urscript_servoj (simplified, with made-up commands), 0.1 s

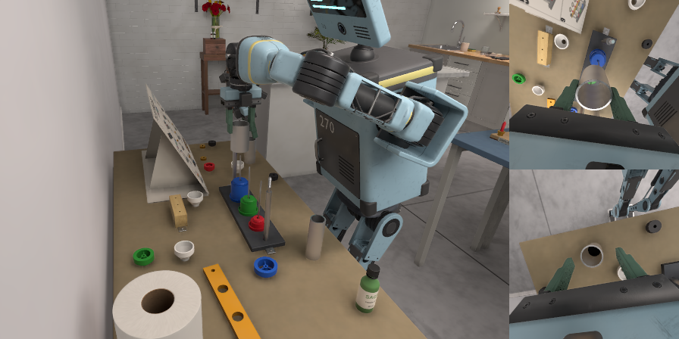R joints 100 76 -89 132 -78 99 -125, 269 -331 1029, -29 0 -96, -3 100 1, 77. L joints 125 8 -95 90 113 -89 -4, 410 -29 1161, 0 0 -100, -99 -10 0, 56. Torso joints 497. Base. Camera 705 910 1513, -31 -84 -45, -94 33 4
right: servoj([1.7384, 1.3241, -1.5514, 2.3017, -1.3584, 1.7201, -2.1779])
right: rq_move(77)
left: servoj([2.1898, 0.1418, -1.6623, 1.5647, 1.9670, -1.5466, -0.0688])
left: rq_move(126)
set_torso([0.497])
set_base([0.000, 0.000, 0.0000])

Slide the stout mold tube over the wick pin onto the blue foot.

right: servoj([1.7320, 1.3399, -1.5528, 2.2977, -1.3641, 1.7286, -2.2064])
left: servoj([2.1789, 0.1099, -1.6631, 1.5763, 1.9519, -1.5223, -0.0183])
left: rq_move(139)
